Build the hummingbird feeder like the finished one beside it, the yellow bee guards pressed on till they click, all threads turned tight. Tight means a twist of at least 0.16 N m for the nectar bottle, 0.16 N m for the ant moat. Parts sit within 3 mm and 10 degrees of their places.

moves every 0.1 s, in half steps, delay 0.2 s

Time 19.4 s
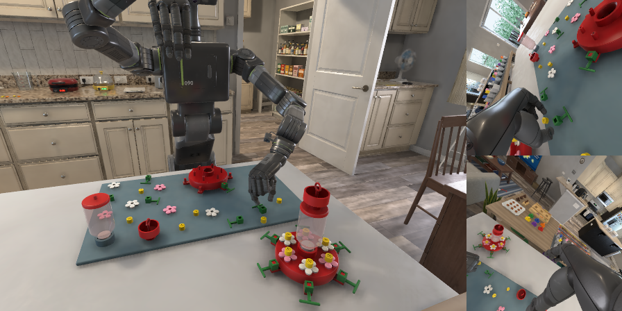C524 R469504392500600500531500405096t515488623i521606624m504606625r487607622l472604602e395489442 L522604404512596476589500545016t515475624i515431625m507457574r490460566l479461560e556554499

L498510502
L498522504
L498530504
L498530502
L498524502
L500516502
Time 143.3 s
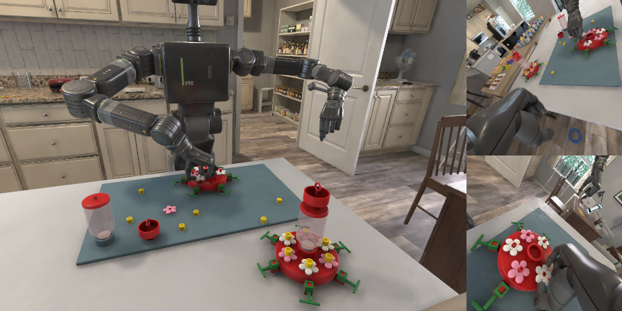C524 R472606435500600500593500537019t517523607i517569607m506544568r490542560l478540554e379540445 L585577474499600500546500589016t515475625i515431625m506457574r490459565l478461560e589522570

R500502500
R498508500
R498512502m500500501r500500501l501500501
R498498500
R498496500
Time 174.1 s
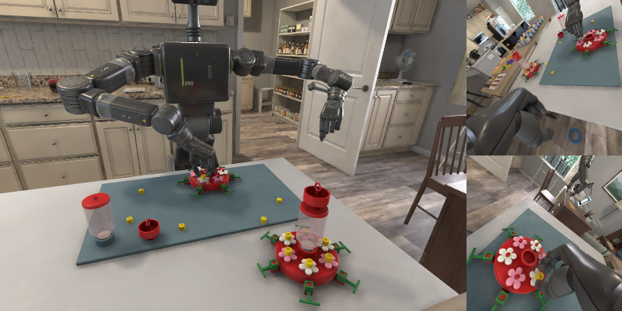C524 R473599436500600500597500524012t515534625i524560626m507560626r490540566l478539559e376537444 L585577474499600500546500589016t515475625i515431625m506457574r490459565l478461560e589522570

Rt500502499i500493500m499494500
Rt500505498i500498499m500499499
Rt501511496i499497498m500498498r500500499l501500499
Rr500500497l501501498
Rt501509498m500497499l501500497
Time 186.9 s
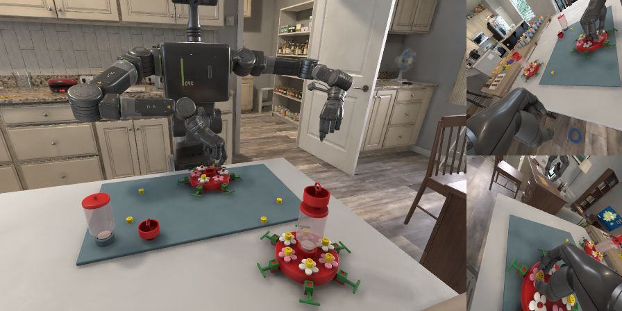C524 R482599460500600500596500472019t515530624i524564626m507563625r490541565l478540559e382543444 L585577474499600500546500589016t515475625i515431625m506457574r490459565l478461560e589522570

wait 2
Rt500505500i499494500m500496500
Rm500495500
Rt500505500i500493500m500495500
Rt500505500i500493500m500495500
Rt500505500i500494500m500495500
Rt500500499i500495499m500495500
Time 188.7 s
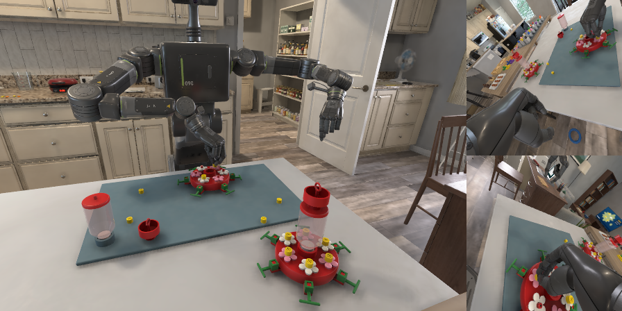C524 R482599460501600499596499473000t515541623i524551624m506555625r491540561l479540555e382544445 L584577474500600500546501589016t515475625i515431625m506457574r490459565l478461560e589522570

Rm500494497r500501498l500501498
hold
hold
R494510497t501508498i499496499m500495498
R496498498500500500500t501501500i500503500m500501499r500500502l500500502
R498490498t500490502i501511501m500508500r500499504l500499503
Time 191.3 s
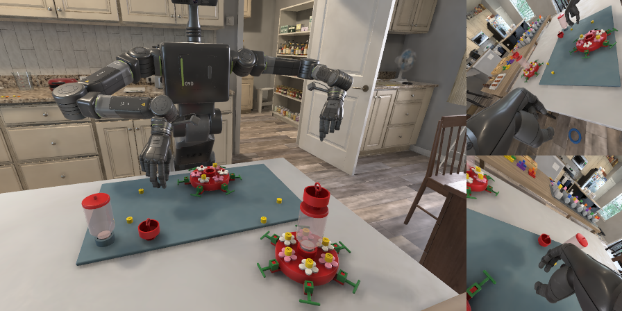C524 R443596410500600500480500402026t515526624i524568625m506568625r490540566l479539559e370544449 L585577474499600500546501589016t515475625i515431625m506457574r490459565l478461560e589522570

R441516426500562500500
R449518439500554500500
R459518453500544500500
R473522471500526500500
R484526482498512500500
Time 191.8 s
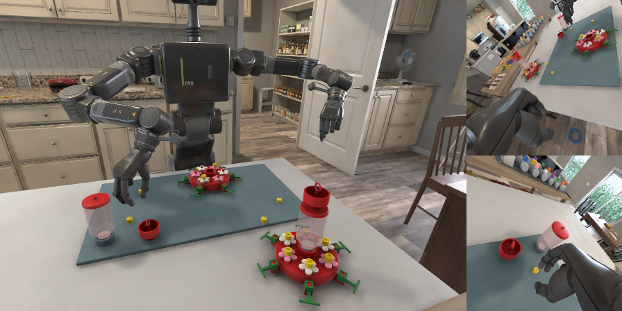C524 R429599393500600501434501425026t515526624i524568625m506568625r490540566l479539559e376545447 L585577474499600500546500589016t515475625i515431625m506457574r490459565l478461560e589522570

R491522493
hold
hold
hold
R500512502
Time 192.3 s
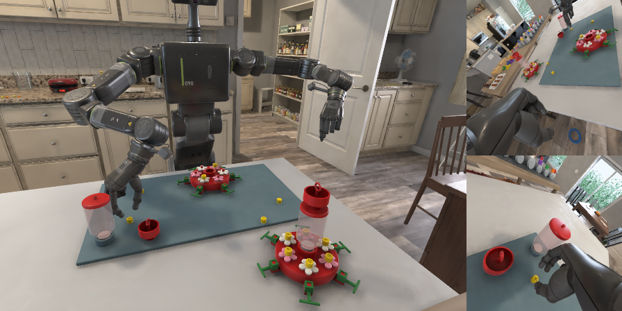C524 R427604390500600500428500431026t515526624i524568625m506568625r490540566l479539559e377547448 L585577474499600500546500589016t515475625i515431625m506457574r490459565l478461560e589522570

R500524504
R500536504
R498534502e506508501
R498528502
R498516500
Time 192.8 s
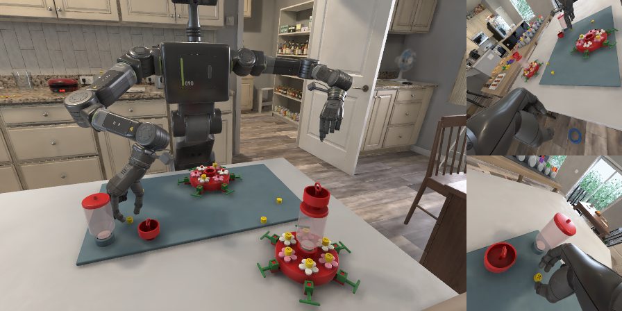C524 R427610390500600500428500431026t515526624i524568625m506568625r490540566l479539559e378549448 L585577474499600500546500589016t515475625i515431625m506457574r490459565l478461560e589522570

R498508502
hold
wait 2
Rt500505500i500495500m500495500
hold
Rt500506500i499494500m500495500
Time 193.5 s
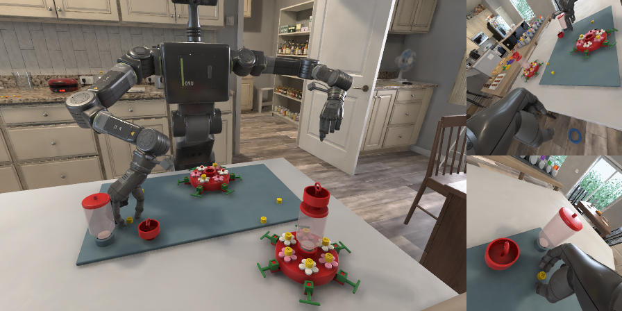C524 R427612390501600500428500431025t515527624i524567625m506567625r490540566l479539559e378550448 L585577474499600500546501589016t515475625i515431625m506457574r490459565l478461560e589522570

Rt500506500i499495500m500495500
Rt500507499i500495500m500495500
Rt500508499i500495500m500495500
Rt500508499i500494500m500495500
Ri500494500m500495500
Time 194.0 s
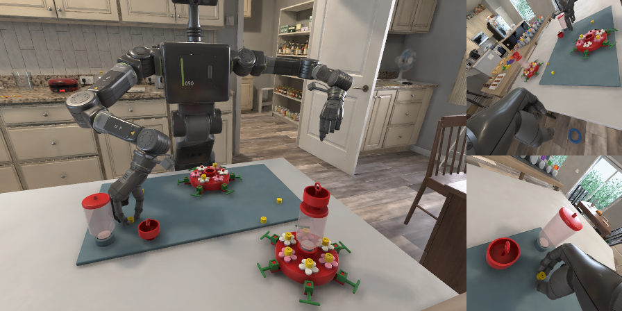C524 R427612390501600500428501431012t515531625i524558626m506558625r490540566l479539559e378550448 L585577474499600500546500589016t515475625i515431625m506457574r490459565l478461560e589522570

Rt500504499i500498500m500499500
Rt501508497i499498498m500498498r500500499l500500499
Rt501511497i499498498m500497498r500500497l500500497
hold
R496494501i499496499r500500497l501500497
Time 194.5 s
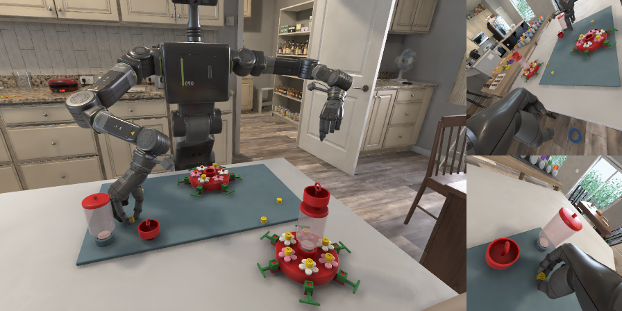C524 R427612390501600500428501431009t515532625i524555625m506556625r490540565l479539558e378550448 L585577474499600500546501589016t515475625i515431625m506457574r490459565l478461560e589522570

R498480504500498502500r500500497
R510466517500492500500m500496498l500501498
R527460540500482500500r500500497l500500498
R543462564500472500500
R552466581500466500500t499509497r500501498l500501498
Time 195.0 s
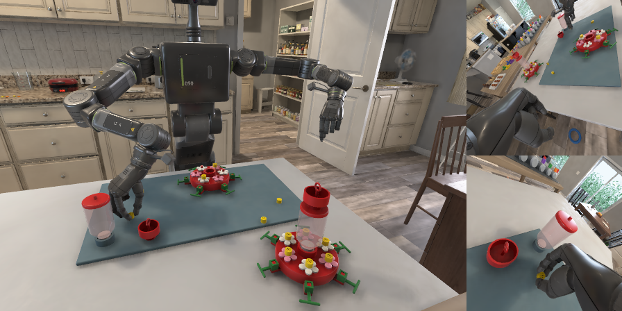C524 R429607394501600500432500427008t516534625i524556626m506556625r490540560l479540554e376548448 L585577474499600500546500589016t515475625i515431625m506457574r490459565l478461560e589522570

R559470590500462500500e496496500
R563476594502462500500e506498497
R563476592502462500500r499501499e515500496
R563478594502462500500e521504495
R561478594500462500500e527506493
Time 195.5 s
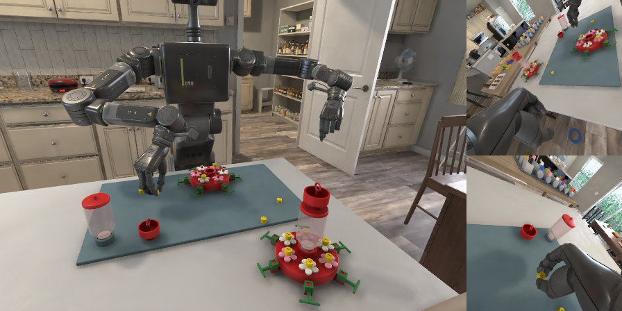C524 R444600415500600500457500410008t515534624i524556626m507557625r490541558l478541552e376548448 L585577474499600500546500589016t515475625i515431625m506457574r490459565l478461560e589522570

R563480594500462500500e533508492
R561480590500462498500e541506491
R560484586502464500500
R553490579502470500500
R543500564502478500500
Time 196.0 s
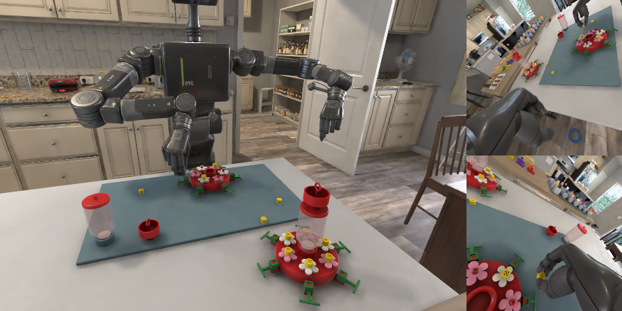C524 R459595437500600500487500401008t515534624i524556626m507557625r490541558l478541552e385549446 L585577474499600500546500589016t515475625i515431625m506457574r490459565l478461560e589522570

R525510541500486498500
R512514520
R501510506
R498506500
hold
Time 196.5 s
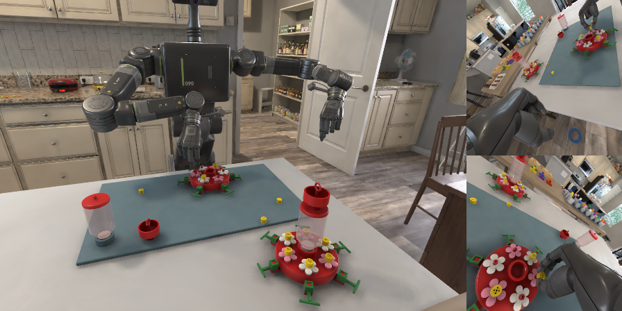C524 R466597446500600500498500400008t515534624i524556626m507557625r490541558l478541552e391553447 L585577474499600500546500589016t515475625i515431625m506457574r490459565l478461560e589522570

hold
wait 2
R498500498
R497502494
R497504494
R497504496
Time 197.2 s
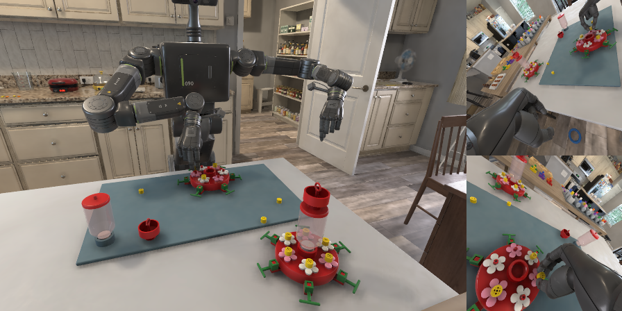C524 R466598446500600500498500400008t515534624i524556626m507557625r490541558l478541552e390553447 L585577474499600500546500589016t515475625i515431625m506457574r490459565l478461560e589522570

R498504500
R498504500
R498504500
R498504500
R498504500
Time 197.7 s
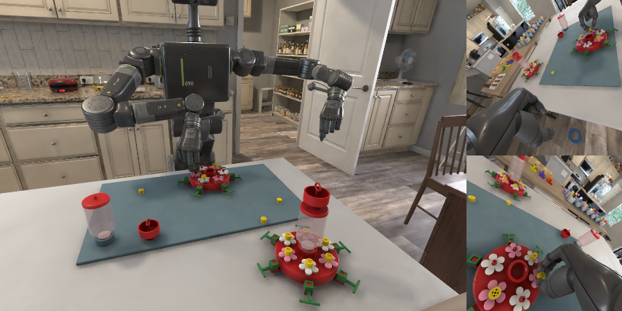C524 R465599445500600500498500400008t515534624i524556626m507557625r490541558l478541552e390553447 L585577474499600500546500589016t515475625i515431625m506457574r490459565l478461560e589522570

R498504500t500508498m499495498r500501499
R498506500
R498508500
R498512500
R498512500
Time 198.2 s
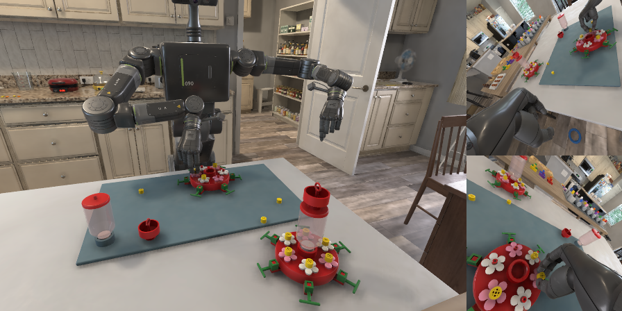C524 R466601445500600500498500400008t515533625i524555626m506556625r490542557l478541552e390554448 L585577474499600500546501589016t515475625i515431625m506457574r490459565l478461560e589522570

R498498500
hold
R498498500
hold
hold
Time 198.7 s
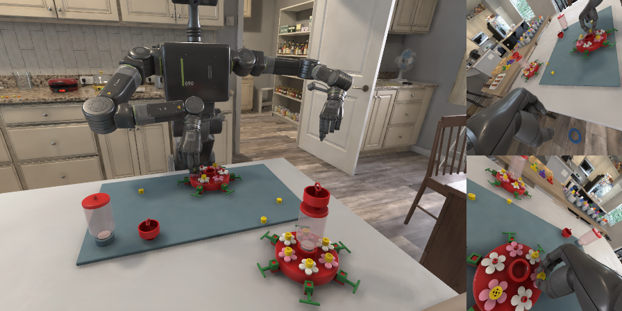C524 R466601445500600500498500400007t515533625i524555625m506556625r490542557l478541552e390554448 L585577474499600500546500589016t515475625i515431625m506457574r490459565l478461560e589522570

hold
Rt500507498i500497499m500497499
Rt500503500i500499500m500499500
Rt500499500i500501500m500501500
Rt500499500m500501500
Rt500498500i500502500m500502500
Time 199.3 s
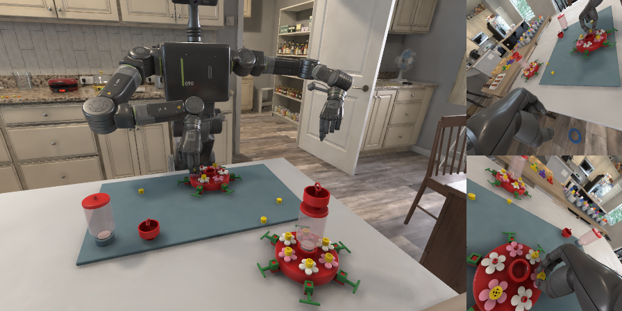C524 R465601445500600500498500400010t515532625i524556626m506557625r490542557l478541552e390554448 L585577474499600500546501589016t515475625i515431625m506457574r490459565l478461560e589522570

Rt500498500i500503500m500503500
Rt500495500i500506500m500506500r500500501l500500501
Rt500498500i500506500r500499504l500499504
Rl500499503
Rt500502499l500500503
Rm501501500r500498503l500500502
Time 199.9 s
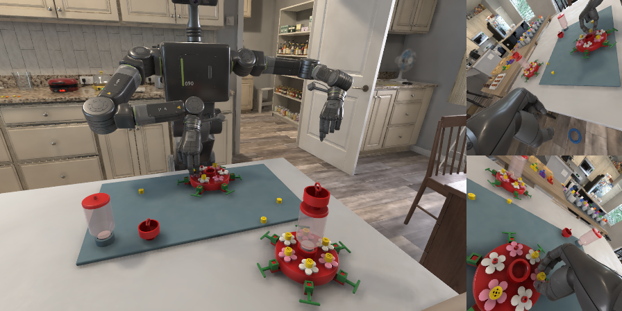C524 R465601445500600500498500400020t515528625i524563626m506563625r490541560l478540555e390554448 L585577474499600500546500589016t515475625i515431625m506457574r490459565l478461560e589522570

R498490502r500498503
R498482504500500502500r500499503l500500502
hold
R500492502r500501502l501500501
R498498500
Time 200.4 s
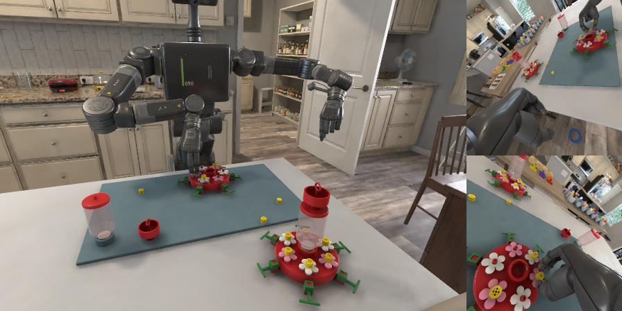C524 R465599446500600500498500400019t515530624i524564626m507564625r490539564l478540558e390554447 L585577474499600500546500589016t515475625i515431625m506457574r490459565l478461560e589522570

Rl501499501
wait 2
Rt500501500i500497500m500498500
Rt500504500i500494500m500495500
Ri500494500m500495500
Rt500504501i500494500m500495500
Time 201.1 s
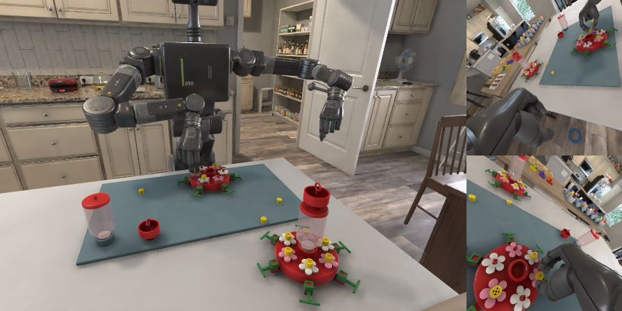C524 R465599446499600500498500400015t515531624i524561626m507562625r490540566l479539559e390554447 L585577474499600500546500589016t515475625i515431625m506457574r490459565l478461560e589522570

Rt500503501i500494500m500495500
Rt500504500i500493500m500495500
Rt500501499i499498499
Rt501507498i499496498m499497498
Rt501509497i499496497m499497497r500500498l500500498
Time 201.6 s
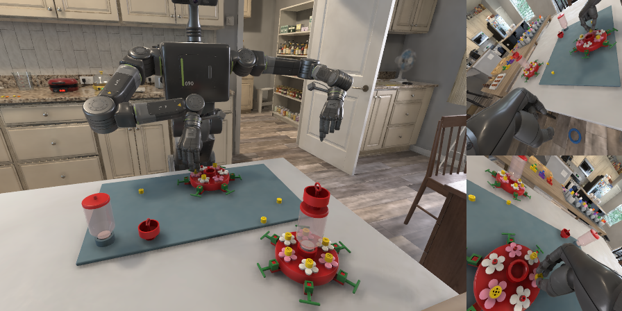C524 R465599445500600500498500400005t515535625i524554627m507556626r490540566l479539559e390554447 L585577474499600500546500589016t515475625i515431625m506457574r490459565l478461560e589522570

R498502502i499498498r500500497
R498506502t500506498i499499498m500497498r500500497l500500497
R496510501t500506499i499498499r500500497
R496516503t501506498i499496499m500496499r500500497l501501498
R494522503t501507497m500495498r500500497l501501498
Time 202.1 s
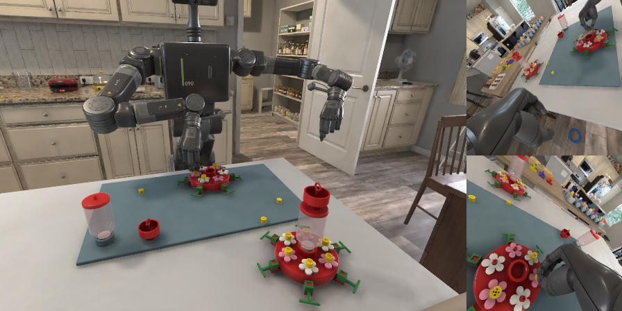C524 R465599445500600500498500400000t515541623i523551625m506555625r490540562l478539556e390554447 L585577474499600500546501589016t515475625i515431625m506457574r490459565l478461560e589522570

R494528503t501508497i499495498m500494498l501501498
R494528503t501509497r500501497l500500498
hold
Rr500501498l500501498
hold
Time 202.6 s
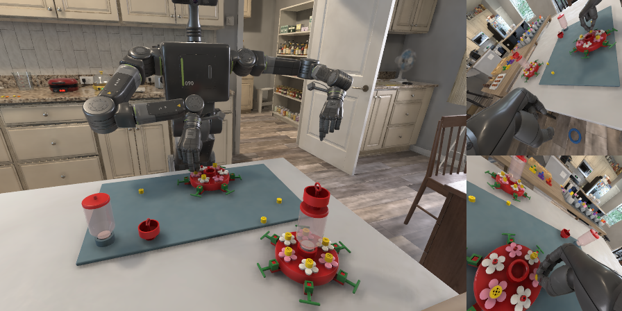C524 R465599446501600499498499400000t516542623i523551625m506556625r490541558l478540553e390554448 L585577474499600500546501589016t515475625i515431625m506457574r490459565l478461560e589522570

hold
R496512501t501507497i499496498m500494497r500501500
R498498500502500500500t500499500i500503500m500501499r500500502l501499502
R498492498t499489502i501512501m500508500r500499506l500499503
R498484500t499485502i501515501m500511500l501498506
R498472500498500500500i500512501l500499505e505484491
R494460499i499506500r500500502l500499504
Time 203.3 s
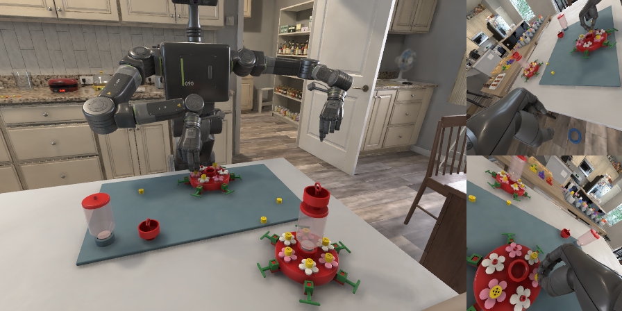C524 R465599445500600500498500400009t515536624i524559625m506561625r490540561l479540554e390554447 L585577474499600500546500589016t515475625i515431625m506457574r490459565l478461560e589522570

R469462488500504500500r500500502
R438474476500510500500r500500502
R413492467500514500500r500500502
R402506464502516500500e405478522
R398516461502518500500e402476528
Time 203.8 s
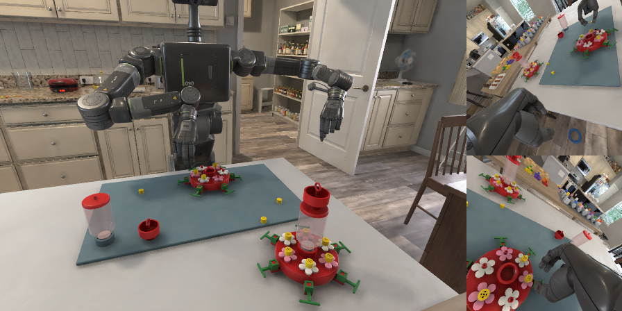C524 R458591443500600499494499400026t515527624i523568626m507567625r490540565l479539559e381549447 L585577474499600500546501589016t515475625i515431625m506457574r490459565l478461560e589522570

R400520461502518500500e405476535
R400524463500518500500e408478541
R402524464500516500500e416476544
R411528467500516500500e428478542
R427530471500512500500
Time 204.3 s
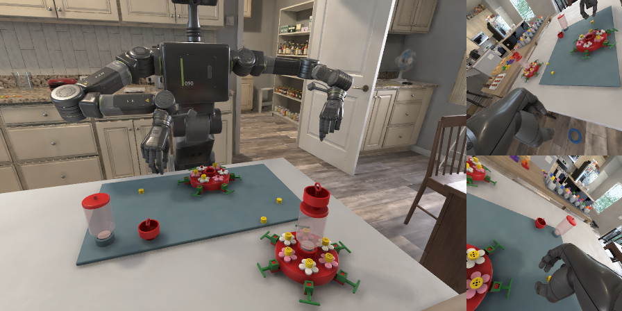C524 R434596434500600500480500402026t515527624i523568626m507567625r490540566l479539559e358544456 L585577474499600500546501589016t515475625i515431625m506457574r490459565l478461560e589522570

R452530480500508500500
R475532491
R492522497
R498510500
hold
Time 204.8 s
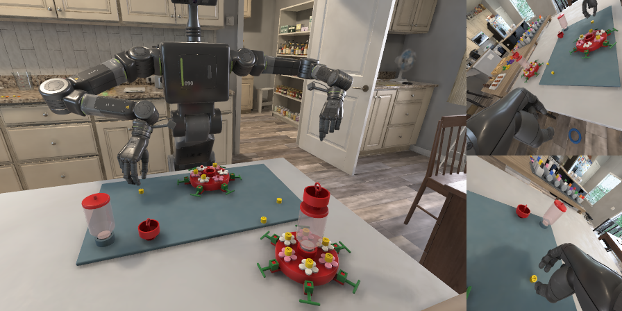C524 R421603429500600500473500404026t515527624i523568626m507567625r490540566l479539559e350542462 L584577474500600500546500589016t515475625i515431625m506457574r490459565l478461560e589522570

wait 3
R500500498
hold
hold
R500500500
hold
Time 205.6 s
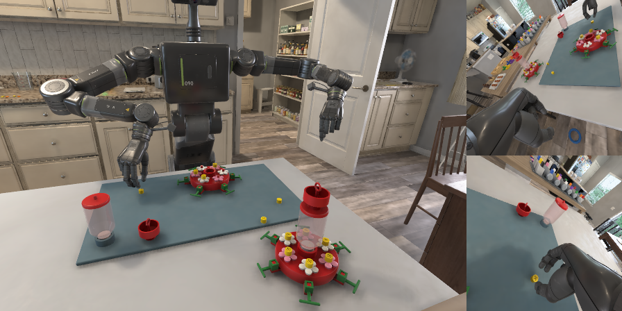C524 R421604429500600500473500404026t515527624i523568626m507567625r490540566l479539559e350542462 L585577474499600500546501589016t515475625i515431625m506457574r490459565l478461560e589522570

hold
R498510500
R498522502
R498532502
R498532500
R500526500
R500516500
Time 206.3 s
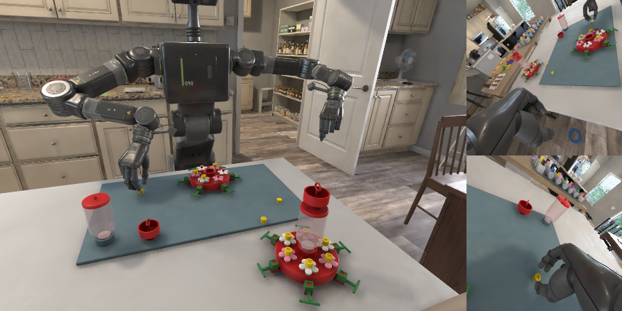C524 R421609429500600500472500404026t515527624i523568626m507567625r490540566l479539559e351545462 L585577474499600500546501589016t515475625i515431625m506457574r490459565l478461560e589522570

R500508500
hold
hold
hold
Rt500505500i500494500m500495500
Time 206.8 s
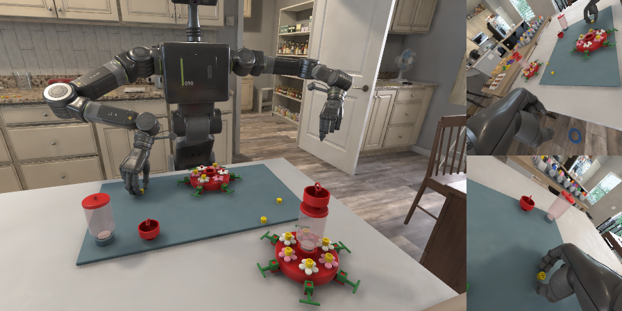C524 R422612429500600500473500404026t515527624i523568626m507567625r490540566l479539559e351546462 L585577474499600500546500589016t515475625i515431625m506457574r490459565l478461560e589522570

hold
Rt500505500i500494500m500495500
Rt500505500i500494500m500495500
Rt500504500i500494500m500495500
Rt500505500i500494500m500495500
Rt500500499i500495500m499500500
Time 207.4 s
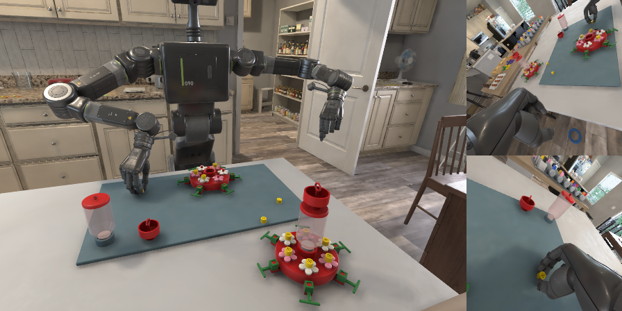C524 R422612429500600500473500404011t515533625i524558626m507560625r490540566l479539559e351546462 L585577474499600500546500589016t515475625i515431625m506457574r490459565l478461560e589522570

Rt500505498i500497499m500498499r500500499
Rt501509497i499497498m500497498r500500497l500500498
Rt501508498i499499498l501500497
R500492502t501505499m500498499r500500497
R502478502r500500497l501501497
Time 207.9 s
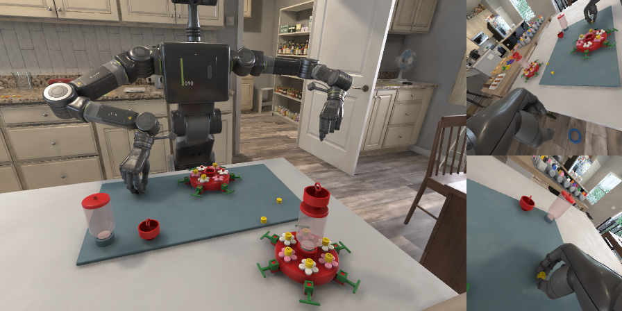C524 R422612429500600500473500404008t515535624i524556625m506559625r490540564l479539558e351546462 L585577474499600500546500589016t515475625i515431625m506457574r490459565l478461560e589522570

R517464510i500497499
R537460523t500505499r500501498l500501498e531502476
R564460538m500497499e557516463
R581462548r499501499e580528457
R592468556r499501499e598538458
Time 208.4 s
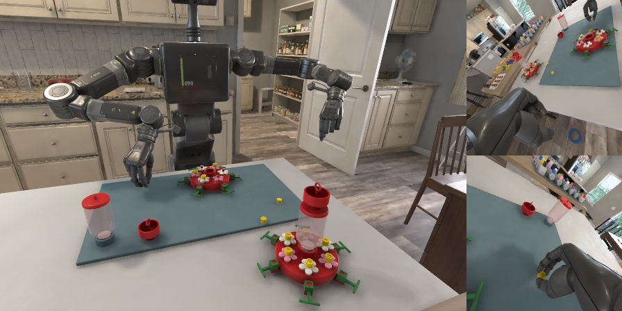C524 R428604433500600500472500404008t515535624i524557625m507559625r491541560l479540554e356546459 L584577474500600500546500589016t515475625i515431625m506457574r490459565l478461560e589522570

R596470558t500506498l500500499e610540461
R596474558r500501499e620520458
R598474558e634468440
R592476556e643428435
R586478553500502500500i499497499m499496498r500500499l500501499e641420449
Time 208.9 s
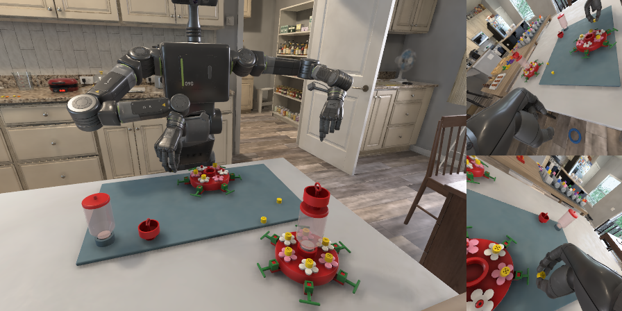C524 R452597447501600500473500404008t515535624i524557625m507559625r490542559l479540553e383551447 L585577474500600500546500589016t515475625i515431625m506457574r490459565l478461560e589522570

R575488548t500506498e622446475
R564498540e598472492
R541508527m500497499r500501499e564490500
R519510512e534490500
R504508502e514488498
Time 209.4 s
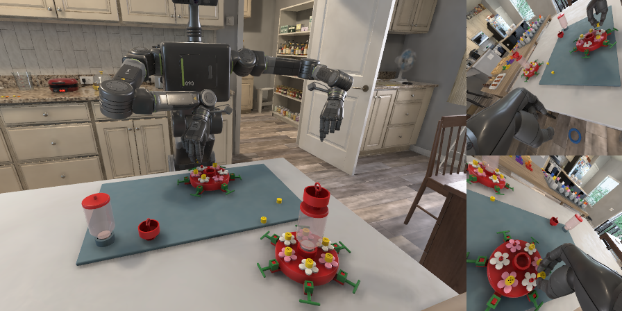C524 R469596457500600500472500404008t516535624i524557625m506559625r490542558l478541552e410539441 L585577474499600500546500589016t515475625i515431625m506457574r490459565l478461560e589522570

R498504500e508484497
Re508484497
Re508480497
R498500500
hold
